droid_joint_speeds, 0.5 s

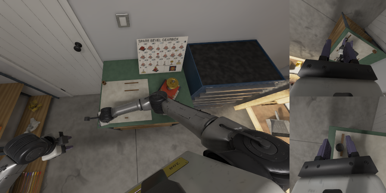R joints 49 -3 -89 68 -131 44 -8, 451 212 895, 15 54 -82, 99 -13 9, 44. L joints 41 71 -52 132 73 -92 -37, 360 330 1098, 0 0 -100, 100 -4 0, 36. Torso joints 585. Base. Head -28 68. Camera 210 -27 1629, 33 -18 -93, -47 -88 0

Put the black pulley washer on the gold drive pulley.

[-0.08, -0.02, -0.04, -0.18, -0.02, -0.11, -0.08, 0.54, 0.00, 0.00, 0.00, 0.00, 0.00, 0.00, 0.00, 0.62, 0.000, 0.000, 0.000, 0.000, 0.00, 0.00]
